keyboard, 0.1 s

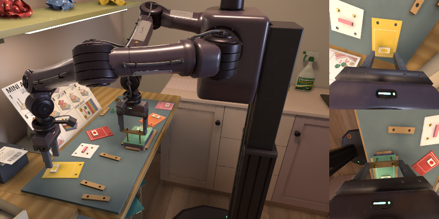R -112 520 837, 0 100 0, -97 0 25, 85. L -377 555 695, 0 100 0, 2 0 -100, 54. Base. Camera 615, 1 46 89, 100 -2 0

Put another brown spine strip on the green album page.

R> f7 x11 L> f5
